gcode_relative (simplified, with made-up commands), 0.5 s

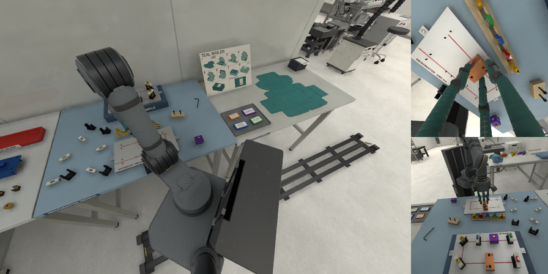R 476 -182 79, 0 0 -100, 74 -68 0, 43. Base. Camera -32 102 664, 22 -54 -81, -92 -38 0

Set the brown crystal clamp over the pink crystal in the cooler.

G91 G1 X1.7 Y9.1 Z-6.0 A-0.2 B0.1 C-1.9 S33.7
